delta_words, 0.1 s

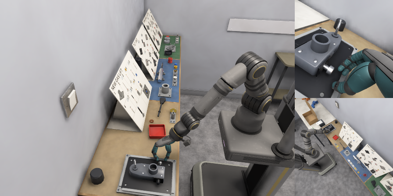R 69 772 573, -5 94 -34, -99 0 14, 24, tips 12 21 105, 20 58 106, 5 57 105. Base. Camera 807, 1 61 80, 100 -1 0

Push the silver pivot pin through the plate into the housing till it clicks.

R up 1 near 2 tipaway 0 close 12t501506500i500494500m500494500
